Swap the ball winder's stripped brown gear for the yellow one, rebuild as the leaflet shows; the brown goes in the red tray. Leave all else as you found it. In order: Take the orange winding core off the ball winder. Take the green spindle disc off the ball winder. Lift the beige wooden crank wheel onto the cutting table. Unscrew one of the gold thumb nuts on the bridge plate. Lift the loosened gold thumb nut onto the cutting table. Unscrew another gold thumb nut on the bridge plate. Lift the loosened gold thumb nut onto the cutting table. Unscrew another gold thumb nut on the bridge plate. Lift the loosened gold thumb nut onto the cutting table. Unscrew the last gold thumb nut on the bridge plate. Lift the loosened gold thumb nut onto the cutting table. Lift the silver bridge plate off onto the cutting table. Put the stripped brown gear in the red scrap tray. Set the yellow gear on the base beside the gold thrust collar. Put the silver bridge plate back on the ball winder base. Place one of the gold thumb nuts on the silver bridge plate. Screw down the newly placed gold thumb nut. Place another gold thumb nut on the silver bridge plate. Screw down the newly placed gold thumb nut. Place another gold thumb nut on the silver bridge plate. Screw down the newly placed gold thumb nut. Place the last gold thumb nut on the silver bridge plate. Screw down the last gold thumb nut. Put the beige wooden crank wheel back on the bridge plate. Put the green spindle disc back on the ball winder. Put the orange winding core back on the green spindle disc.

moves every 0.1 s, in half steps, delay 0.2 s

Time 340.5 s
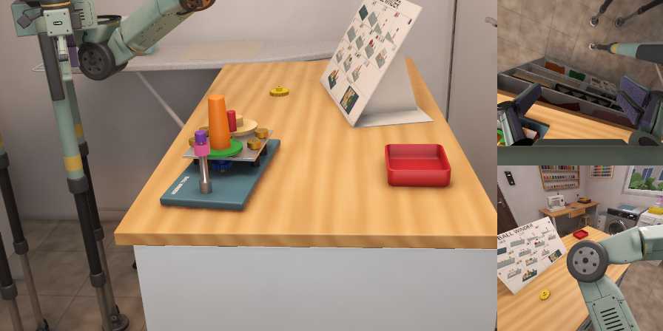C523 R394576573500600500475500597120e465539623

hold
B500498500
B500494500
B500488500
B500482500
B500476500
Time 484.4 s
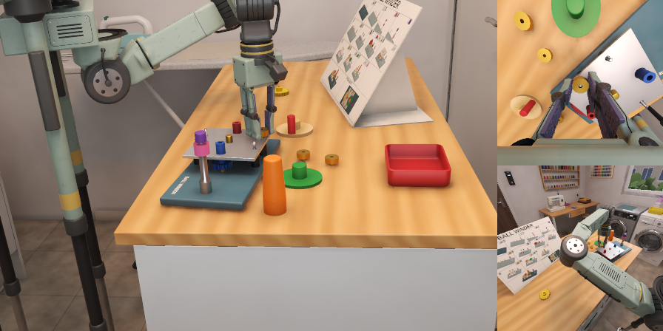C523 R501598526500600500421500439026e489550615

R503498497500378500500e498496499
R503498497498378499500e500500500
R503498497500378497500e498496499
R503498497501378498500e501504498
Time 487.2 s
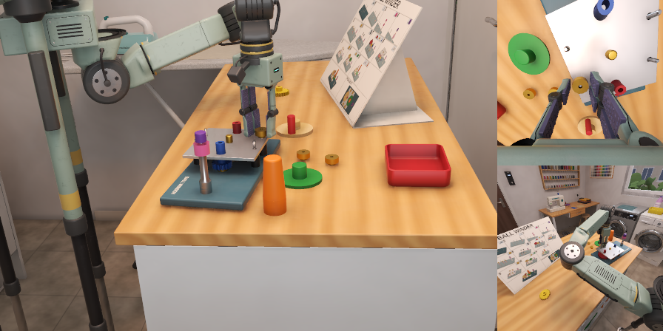C523 R501598526500600500424500565033e493558613

R500500500500620500500
R500500500500620500500e496490505
R500502500500620500500e499498502
R502500501500622500500e499496502
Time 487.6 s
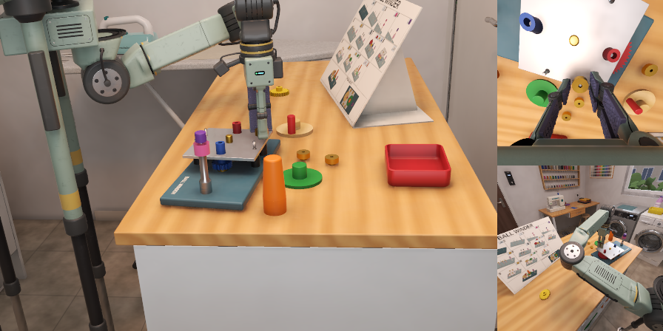C523 R501598526500600500503500600033e493559613

R500500500500620500500e500500500
R500498500500612500500
R498500499500570500500
hold
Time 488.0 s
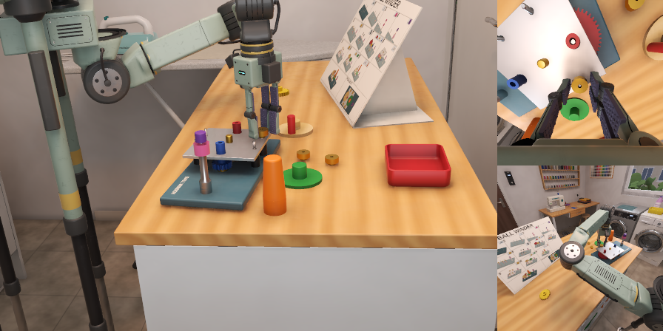C523 R502598526500600500580500560033e492558614

R500500500
R500500500500500500500
hold
hold
R500500500500500500486
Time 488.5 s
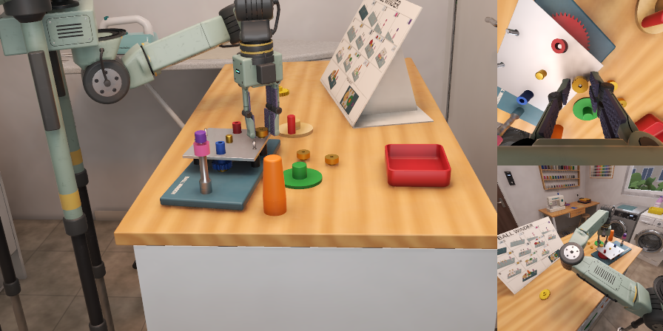C523 R501598526500600500591500542033e493560613

hold
hold
hold
hold
hold
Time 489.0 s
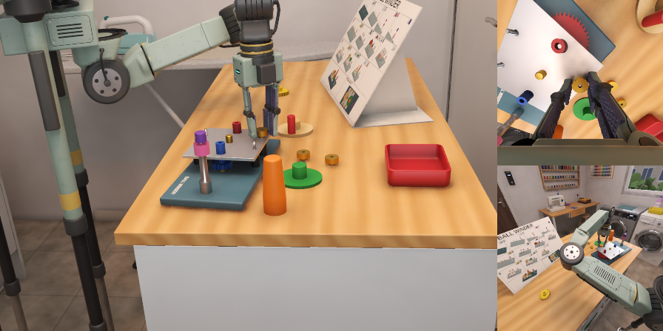C523 R502598526500600500591500542027e493560613

R500500500500498500492
hold
R500500500500492500500
R500500500500452500500
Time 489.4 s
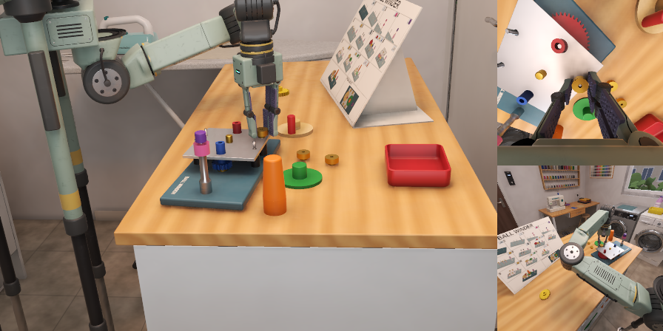C523 R502598526500600500591500542026e493560613

R500500500500406500500
R500500500500382500500
R500500500500380500500
R500500500500380500500e480454504
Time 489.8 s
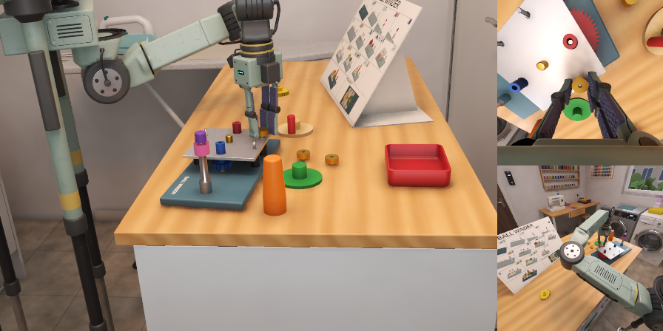C523 R502598526500600500570500571026e492557614

R500500500500380500500e490478502
R498500499500380500500
R498500499499380502500e501502498
R498500499500382500500e500500500
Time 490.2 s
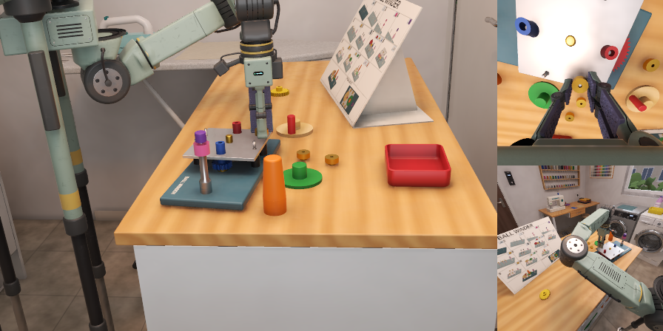C523 R502598526500600500489500599026e489550615

R500500497500380500500e503506500
R500500497500378500500e498496499
R500500497500380500500e502502501
R500500497498380499500e500500500
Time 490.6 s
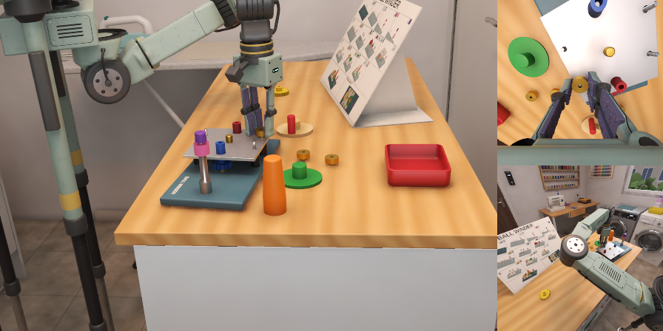C523 R502598526500600501415500553026e489549614

R500500497498382499500e503508503
R501500498498378499500e499498502
R503500497498378499500e500502500
R503500497498380499500e497496500
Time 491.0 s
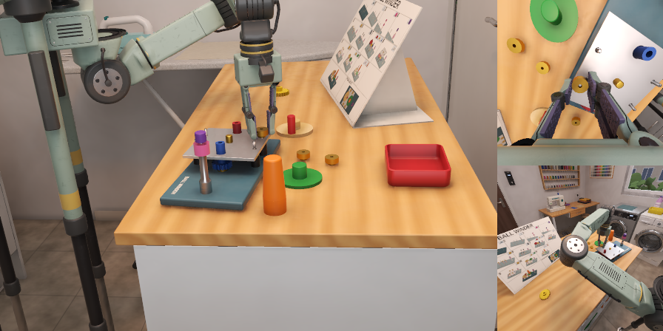C523 R501598526500600500405500468026e489550614

R503500497500380500500e501500498
R503500497500380500500e503504500
R501500498498380499500e502504501
R503500500501380498500e500500500
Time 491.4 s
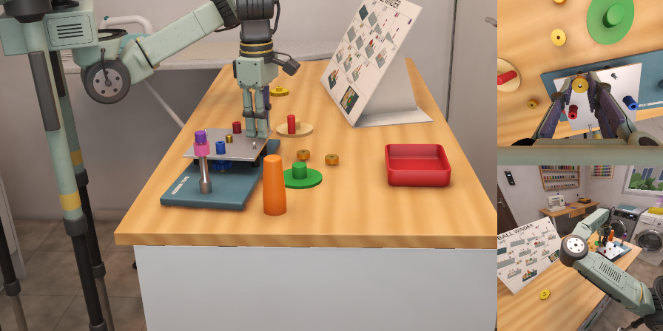C523 R501598526499600500465500406026e489549614

R503500500501378498500e500498497
R503500500500378500500e498498499
R503500500500388500510e500500500
R503500500501430498507
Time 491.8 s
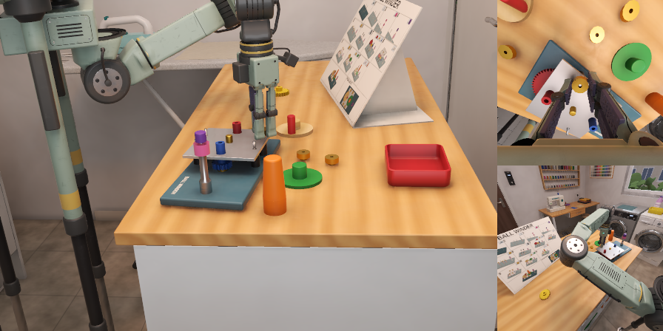C523 R501598526500600500552500414026e489550614

R503500500501474498500
R500500500500496500500
R499500502500508500500
R499500502500550500500e510522498
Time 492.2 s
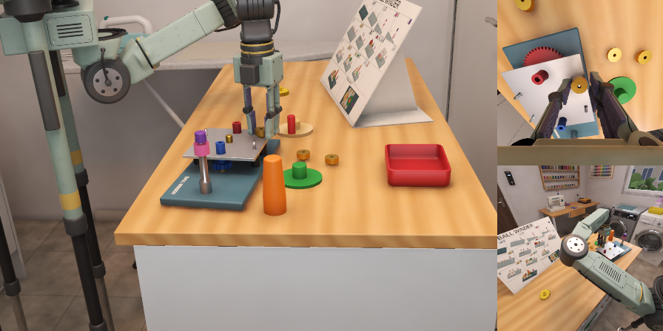C523 R502598526500600500588500453033e489549614

R500500500500594500500
R501500498500614500500
R500500500500618500500
R500500500500618500500
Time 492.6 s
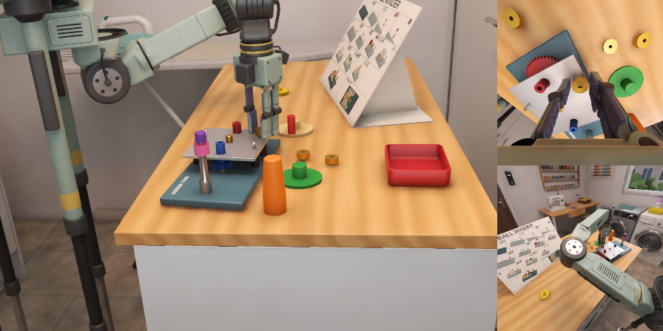C523 R502598526500600500567500426033e491553614

R500500500500618500500e504510498
R500500500500618500500
R500500500500620500500e497492500
R498502499500618500500
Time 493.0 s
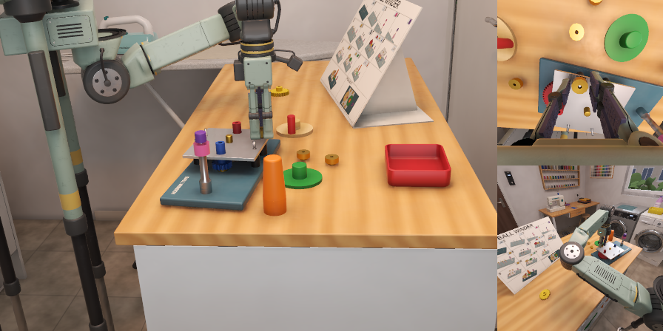C523 R502598526500600500486500401033e493558613

R500500500500618500500e497492500
R500500500500618500500
R502498501498618499500e499496502
R500500500500618500500e499498502
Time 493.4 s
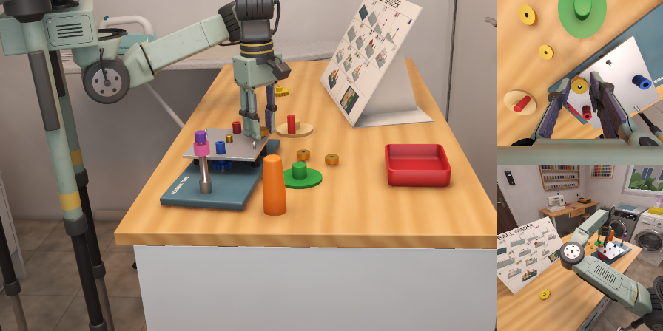C523 R501598526499600500415500448033e493558613

R500500500500620500500e500500500
R498500499500620500500e499498502
R500500500500618500500
R500500500500618500500e499498502
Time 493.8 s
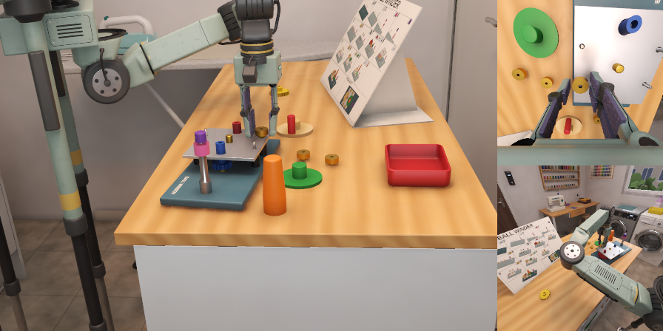C523 R502598526500600500406500533033e493558613

R500500500500620500500
R500500500500618500500e497492503
R500502500500618500500e500498500
R502500501500618500500e500500500
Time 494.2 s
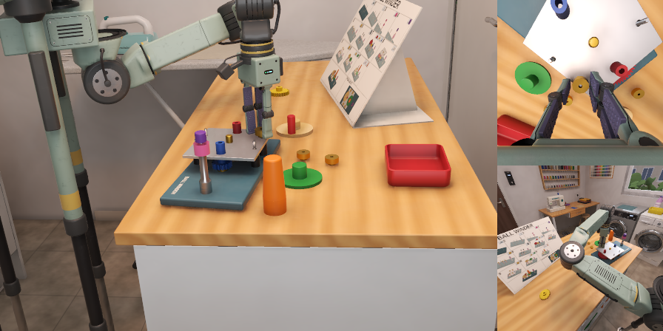C523 R502598526500600500464500593033e493559613

R500500500500610500486e498496499
R500498500500568500500
R500500500500526500500
R500500500
